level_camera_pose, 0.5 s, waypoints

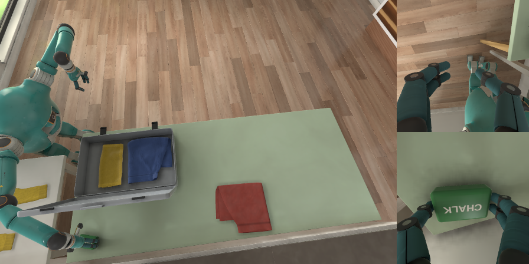R -605 1241 -95, 8 99 -9, 99 -9 -12, 100, tips 0 -60 146, 12 57 147, -12 57 147. L -734 1047 808, 0 100 1, -8 1 -100, 47, tips 0 33 146, 12 -32 147, -12 -32 147. Base. Camera 1269, 0 91 42, 100 0 0
R349810226508599491599491488100t500500500i500500500m500500500 L316762452500600501492501400047t500500500i500500500m500500500 B500500500

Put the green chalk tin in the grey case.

R349810226508599491599491488080t500520500i500483500m500484501 L316762452500600500493500400047i500501500m500501500
